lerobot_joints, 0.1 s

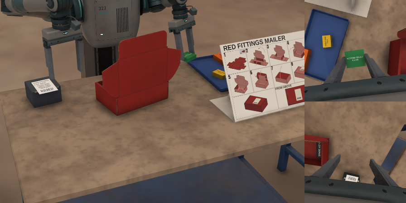R joints 117 38 -103 64 -73 103 -168, 705 -363 227, 0 0 -100, 24 -97 0, 100. L joints 125 41 -111 126 99 -82 106, 519 208 127, 21 11 -97, 44 -90 -1, 62. Torso joints 583. Base. Camera 2156 -630 917, -81 33 -49, 38 93 1
{"right_j1.pos": 117.0, "right_j2.pos": 37.8, "right_j3.pos": -102.9, "right_j4.pos": 63.9, "right_j5.pos": -72.7, "right_j6.pos": 102.6, "right_j7.pos": -168.1, "right_grip.pos": 78, "left_j1.pos": 124.9, "left_j2.pos": 40.9, "left_j3.pos": -110.7, "left_j4.pos": 125.8, "left_j5.pos": 99.4, "left_j6.pos": -82.3, "left_j7.pos": 106.2, "left_grip.pos": 48, "t1.pos": 583.4, "forward.pos": 0.0, "left.pos": 0.0, "turn_left.pos": 0.0}

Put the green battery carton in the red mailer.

{"right_j1.pos": 116.9, "right_j2.pos": 37.8, "right_j3.pos": -102.9, "right_j4.pos": 63.9, "right_j5.pos": -72.7, "right_j6.pos": 102.6, "right_j7.pos": -168.1, "right_grip.pos": 78, "left_j1.pos": 123.0, "left_j2.pos": 30.4, "left_j3.pos": -108.2, "left_j4.pos": 118.1, "left_j5.pos": 101.0, "left_j6.pos": -80.6, "left_j7.pos": 105.7, "left_grip.pos": 44, "t1.pos": 584.1, "forward.pos": 0.0, "left.pos": -0.1, "turn_left.pos": 0.0}
